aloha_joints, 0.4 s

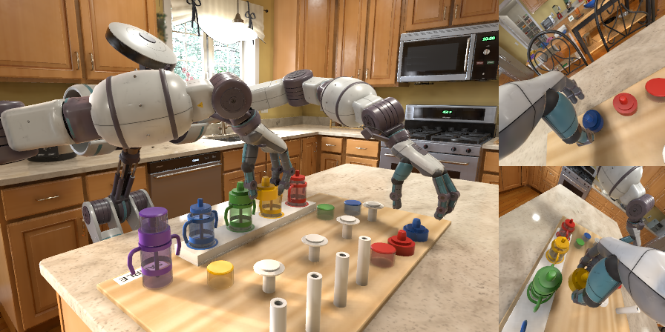R joints 121 44 -82 99 107 -65 -26, 728 -62 153, 0 0 -100, 20 98 0, 49, tips 22 20 153, 34 89 154, 8 90 154. L joints 136 31 -119 68 87 -47 42, 997 217 95, 0 0 -100, -100 0 0, 80, tips 21 -8 153, 33 -108 154, 9 -109 154. Torso joints 407. Base. Camera 1218 -667 373, -65 73 -21, 74 67 0
[2.382, 0.544, -2.079, 1.184, 1.519, -0.822, 0.737, 0.67, 0.021, -0.008, 0.153, 0.033, -0.108, 0.154, 0.009, -0.109, 0.154, 2.105, 0.767, -1.424, 1.728, 1.874, -1.130, -0.445, 0.41, 0.022, 0.020, 0.153, 0.034, 0.089, 0.154, 0.008, 0.090, 0.154, 0.407, 0.000, 0.000, 0.000]

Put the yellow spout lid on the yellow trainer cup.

[2.385, 0.545, -2.078, 1.185, 1.519, -0.823, 0.737, 0.67, 0.021, -0.008, 0.153, 0.033, -0.108, 0.154, 0.009, -0.109, 0.154, 2.117, 0.665, -1.393, 1.699, 2.001, -1.232, -0.648, 0.29, 0.025, 0.057, 0.144, 0.032, 0.071, 0.150, 0.008, 0.071, 0.148, 0.405, 0.000, 0.000, 0.000]
